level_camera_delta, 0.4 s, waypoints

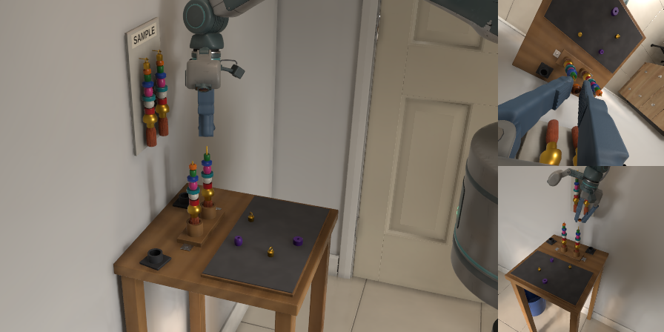R -89 575 1298, 0 97 -24, 2 -24 -97, 15. Base. Camera 1609, 0 45 89, 100 -1 0

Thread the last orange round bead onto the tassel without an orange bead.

R501521496500500500496 B500500500
